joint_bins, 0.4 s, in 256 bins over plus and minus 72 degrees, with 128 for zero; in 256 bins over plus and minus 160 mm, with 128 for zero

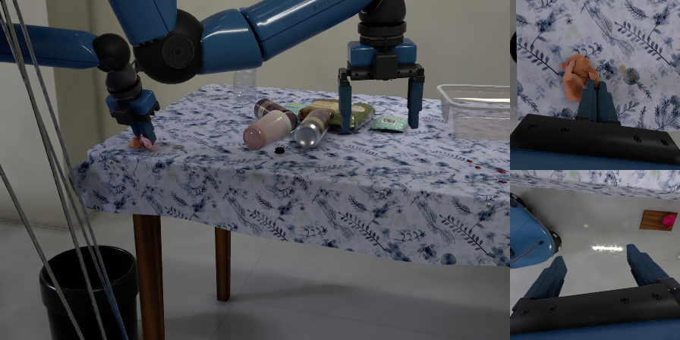R joints 10 15 99 3 -109 111, 531 -286 907, 10 3 -99, 86 -50 7, 94. L joints -22 -30 113 -24 -70 -116, 314 213 771, 37 27 -89, 59 -81 0, 6. Torso joints 711. Camera -62 -963 1145, 45 82 -34, 88 -48 1

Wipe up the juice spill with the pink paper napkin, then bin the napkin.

128 128 128 128 128 128 255 129 133 125 129 126 126 6 128
